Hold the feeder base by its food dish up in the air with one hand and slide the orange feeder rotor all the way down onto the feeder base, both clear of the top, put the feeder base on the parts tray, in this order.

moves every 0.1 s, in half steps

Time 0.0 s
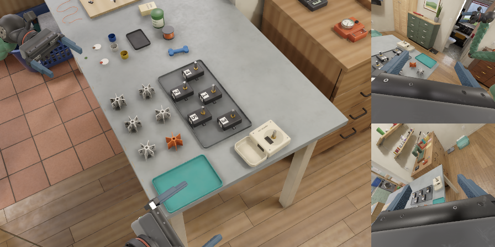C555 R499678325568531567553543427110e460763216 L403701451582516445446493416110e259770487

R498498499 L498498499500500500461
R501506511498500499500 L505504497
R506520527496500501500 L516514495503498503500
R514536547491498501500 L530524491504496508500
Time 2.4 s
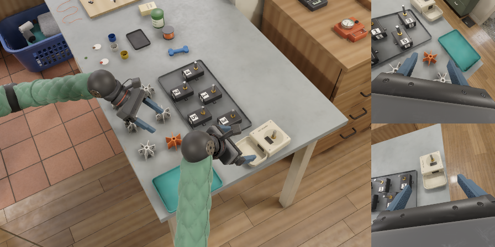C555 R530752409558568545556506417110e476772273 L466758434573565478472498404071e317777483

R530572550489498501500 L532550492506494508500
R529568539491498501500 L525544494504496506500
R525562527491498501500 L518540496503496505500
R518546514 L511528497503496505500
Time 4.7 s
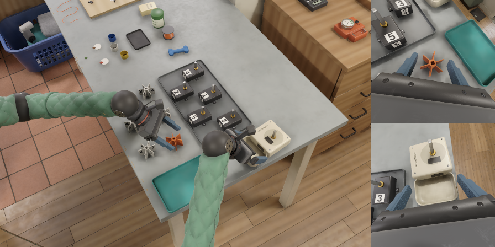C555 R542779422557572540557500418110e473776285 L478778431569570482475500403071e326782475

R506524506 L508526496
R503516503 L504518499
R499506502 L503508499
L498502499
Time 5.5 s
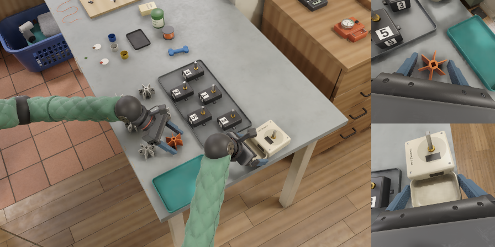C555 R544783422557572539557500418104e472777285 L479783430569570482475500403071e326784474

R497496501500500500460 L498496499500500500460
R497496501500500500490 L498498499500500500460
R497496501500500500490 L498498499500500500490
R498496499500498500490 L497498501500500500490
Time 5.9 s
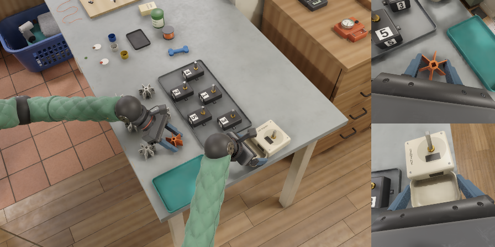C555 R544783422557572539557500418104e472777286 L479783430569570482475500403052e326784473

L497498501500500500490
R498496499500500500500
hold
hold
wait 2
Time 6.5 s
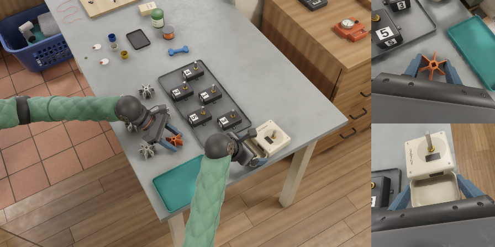C555 R544783422557572540557500418104e472777285 L479783430569570482475499403052e326784474

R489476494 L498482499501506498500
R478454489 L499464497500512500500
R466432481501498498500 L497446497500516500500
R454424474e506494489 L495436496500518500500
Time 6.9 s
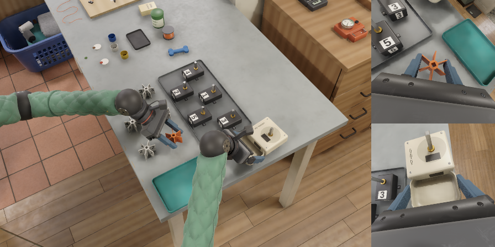C555 R539774419557572540557500418104e474775283 L479776430567570476466500406052e328781476

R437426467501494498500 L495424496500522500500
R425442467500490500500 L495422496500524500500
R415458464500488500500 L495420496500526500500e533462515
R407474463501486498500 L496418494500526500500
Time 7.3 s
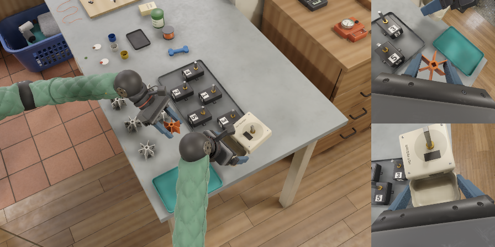C555 R522763412554572544563500422104e474775276 L479759429562570464450500413052e333772481

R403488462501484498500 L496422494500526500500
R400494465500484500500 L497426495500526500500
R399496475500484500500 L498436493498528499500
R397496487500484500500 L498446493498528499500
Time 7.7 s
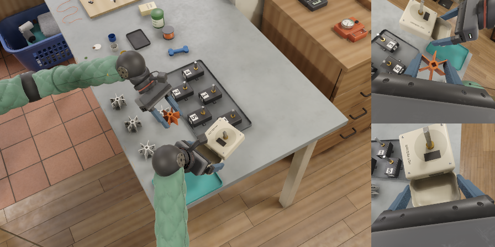C555 R502762405548572550572500430104e471777265 L479745428554570452434500425052e340763484

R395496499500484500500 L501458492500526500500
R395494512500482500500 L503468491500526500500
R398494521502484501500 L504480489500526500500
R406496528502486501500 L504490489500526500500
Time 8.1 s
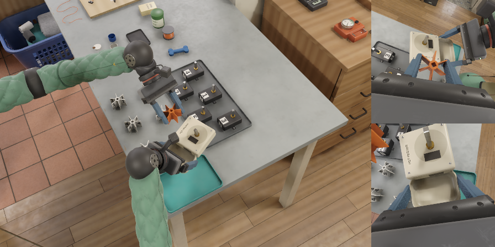C555 R483762407543572554579500438104e469780266 L480740426545570444422500437052e346758484

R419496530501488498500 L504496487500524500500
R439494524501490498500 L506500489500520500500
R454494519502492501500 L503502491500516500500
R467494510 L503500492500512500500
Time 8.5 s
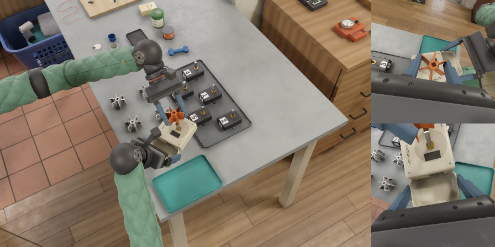C555 R469762413538573557583501444104e467782273 L481740423535570437413500451052e351757482

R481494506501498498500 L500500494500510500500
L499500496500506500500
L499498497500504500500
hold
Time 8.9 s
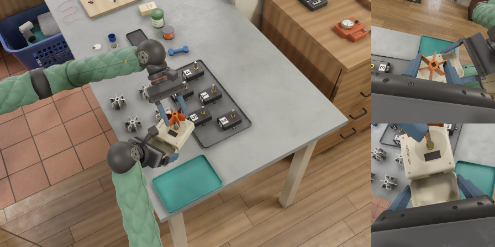C555 R468762413538573557583500445104e467783274 L482740423532570436411499455052e353756482

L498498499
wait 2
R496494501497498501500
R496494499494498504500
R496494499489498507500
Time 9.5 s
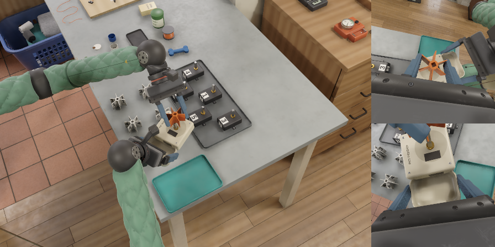C555 R467762413536575556584500445104e468782275 L482741423532570436411499455052e353756482

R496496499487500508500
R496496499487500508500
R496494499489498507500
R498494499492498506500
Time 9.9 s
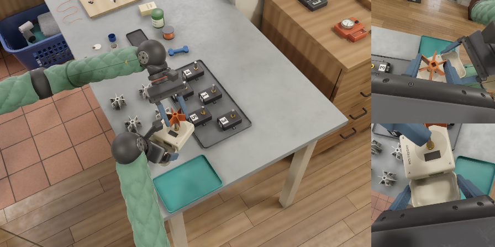C555 R467762413530582548584500446104e470780280 L482741423532570436411499455052e353756482

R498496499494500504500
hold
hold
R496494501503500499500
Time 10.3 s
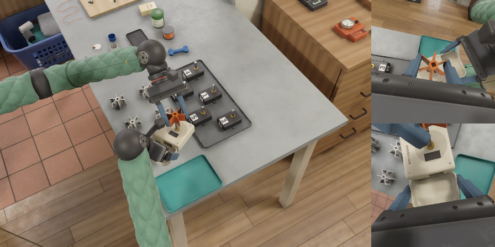C555 R467762413528584546584501446104e471779281 L482741423532570436411499455052e353756482

hold
L498498499
R498496499 L500502500497498501500
L499504502495498503500
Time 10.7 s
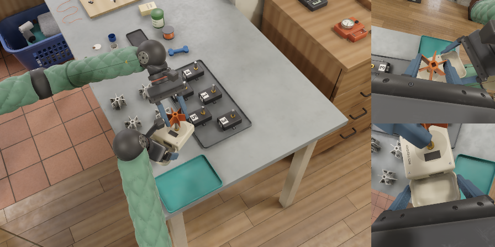C555 R467762413528584546584501446104e471779281 L482741423532570436411499455052e353756481

L499506502497498503500
L499508502
L498506499499500502500
L498504499
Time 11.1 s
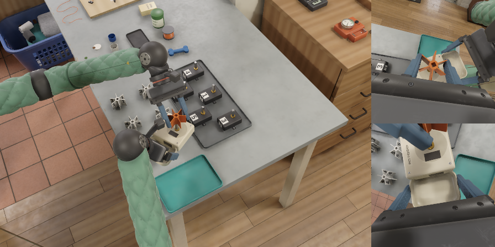C555 R467762413528584546584501446104e471779281 L482743423531569435411496454052e353757481

L498502499
L497502501
hold
hold
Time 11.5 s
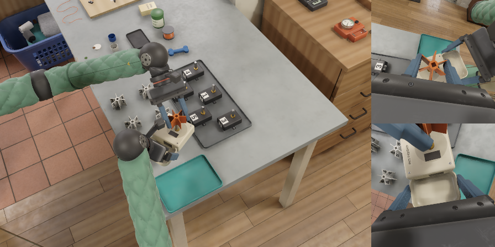C555 R467762413528584546584501446104e471779281 L482744423531569434411496454052e353758481

L496498501
L496498499
L497498497
L499498497
L498500499
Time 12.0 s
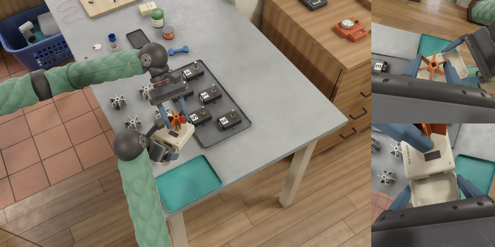C555 R467762413528584546584501446104e471779281 L482744423531569435411496454052e353758481

hold
hold
L498498499
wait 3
L498500499
L498504499
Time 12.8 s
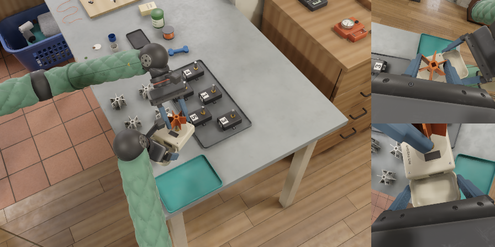C555 R467762413528584546584501446104e470779281 L482745423530569435411496454052e352758481

L498508499
L496508499
L496508499
L498508499
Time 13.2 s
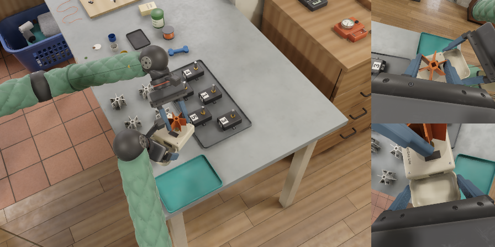C555 R467762413528584546584501446104e470779281 L482747423531569435411496454052e352759481

L498508499
L498510499e506514487
L498508499e504514487
L496508499e503510491
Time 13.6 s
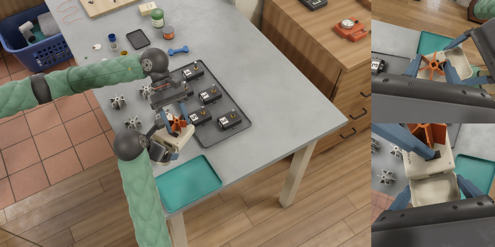C555 R467762413528584546584501446104e470779281 L482750423531569435411496454052e351761479

L496508499e502506494
L496508499
L498504499
hold
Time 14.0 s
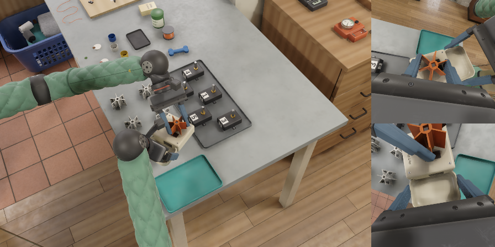C555 R467762413529584546584501446104e470779281 L482752423531569435411496454052e351762479

L498498499
hold
hold
L498496499498500499526
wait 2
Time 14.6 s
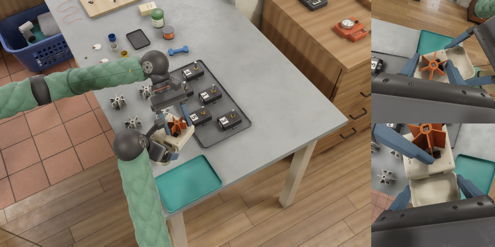C555 R467762413528584546584501446104e470779281 L482752423531569434411496454073e351762479

hold
L494486504
L489464513
L482442530
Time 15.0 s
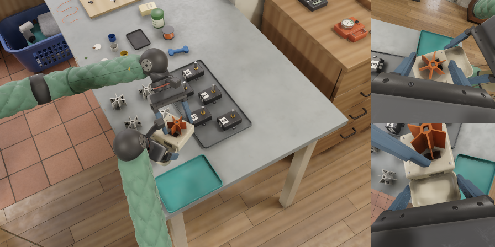C555 R467762413528584546584501446104e470779281 L482749424531569434411496454078e350761480

L472426546
R500496494501504498500e504496495 L465428560
R506500481503512499500e516480478 L461434574
R515504467503520497500e516478465 L459448575
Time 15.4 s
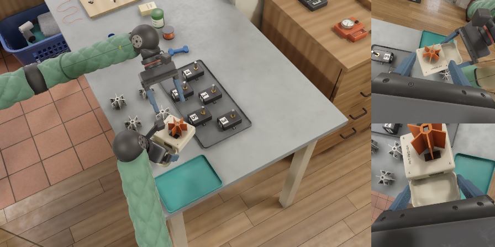C555 R468762411530584545582501443104e472777279 L475735436531569434411496454078e346754487

R521506454503528497500e512480458 L464456566
R522508446503532497500e516470451 L471466549
R526510441503534497500e527450444 L479474537
R525514443503534497500e524454447 L486484523
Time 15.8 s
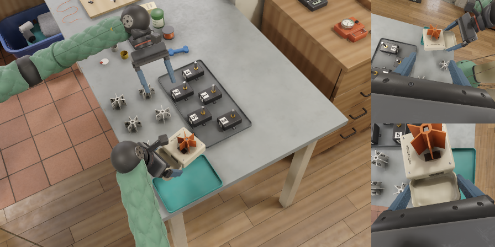C555 R473765400542583538566501425104e476770267 L469728448531568434411496454078e341750491

R524518445503532497500e518458453
R520528452501528496500e511470459
R516538465501520496500e497492470 L498496499
R507540479501512498500e490508480
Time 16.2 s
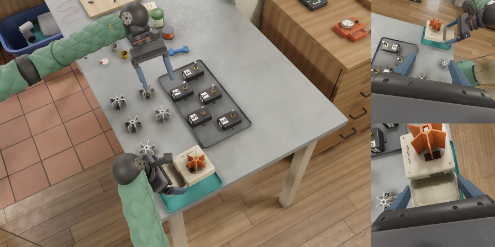C555 R478772390550581529550500413104e478764258 L469727449531569434411496454078e341749492

R501534490
R499520497
R497508501501500498500
R496498501
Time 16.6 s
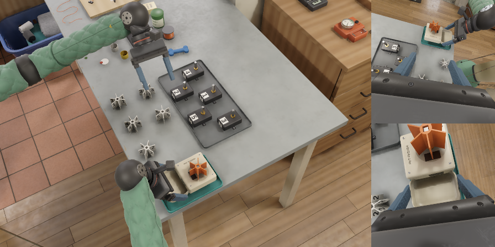C555 R479778389551581528548501412104e477766255 L469727449531569434411496454078e341749492

hold
hold
R498506499
R498516499500500500500
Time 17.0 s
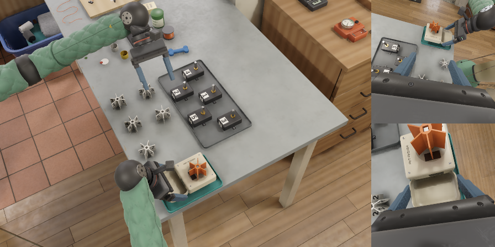C555 R478778389551581528548501412104e476766255 L469727449531569434411496454078e341749492

R498518499
R497514501
R497510501
R498504499
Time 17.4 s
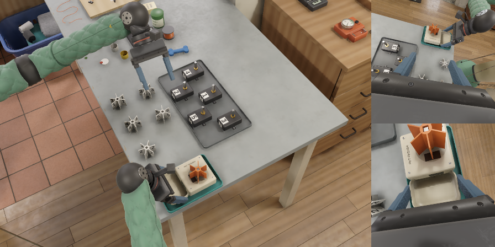C555 R478783389550582528548501412104e475767254 L469727449531569434411496454078e341749492

hold
hold
hold
R497498501500500500510
R497498501500500500503
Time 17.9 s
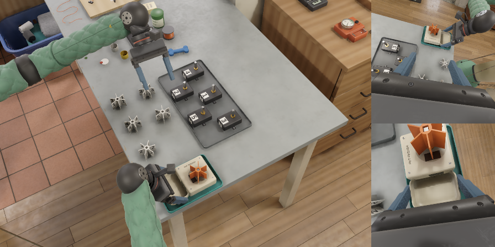C555 R479783389550582528548500412104e475767254 L469727449531569434411496454078e341749492

hold
hold
R498498499
hold
hold
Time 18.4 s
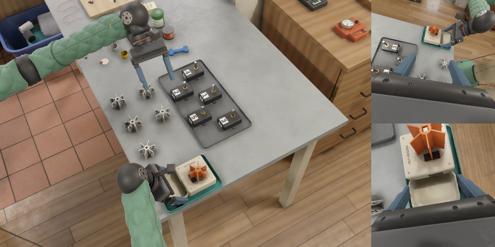C555 R479783389550582528548500412107e475767254 L469727449531569434411496454078e341749492

hold
hold
R491482497
R484466492
R473444487
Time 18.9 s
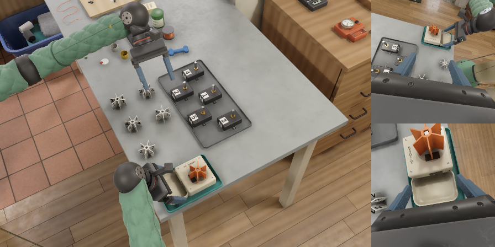C555 R477779388550582528548500412107e476767254 L469727449531569434411496454078e341749492

R462430481e523466512
R453422476e545426511
R450426473e554402507
R451434476e544414508
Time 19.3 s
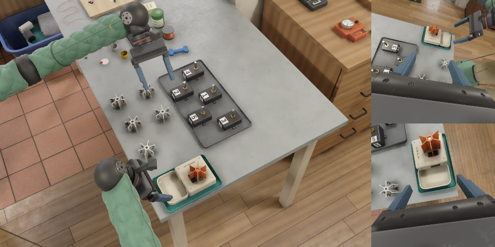C555 R467763383551581528548500412107e484753255 L469727449531569434411496454078e341749492

R459446478e530434510
R467458485e524446510
R478470489e514468509
R487482494e506486506
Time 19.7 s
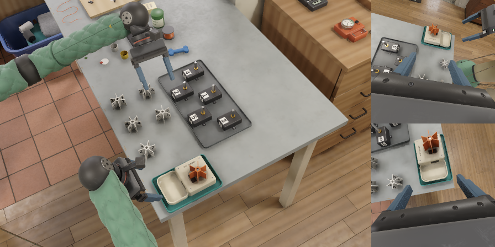C555 R461756380551582528548500412107e489741256 L469727449531569434411496454078e341749492

hold
hold
hold
hold
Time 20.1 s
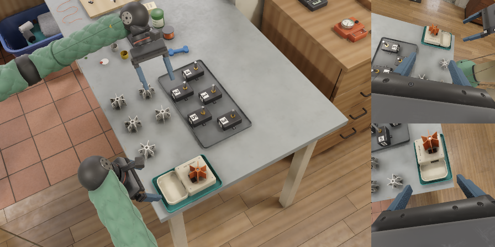C555 R461756380550582528548500412107e489741257 L469727449531569434411496454078e341749492

hold
R497498501
hold
hold
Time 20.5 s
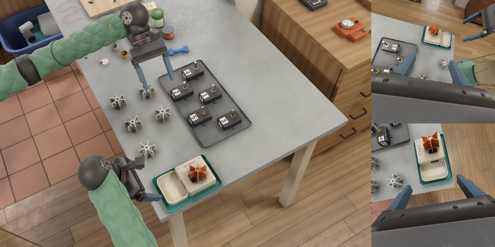C555 R461756380550582528548500412107e489741257 L469727449531569434411496454078e341749492

hold
hold
hold
hold
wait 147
done
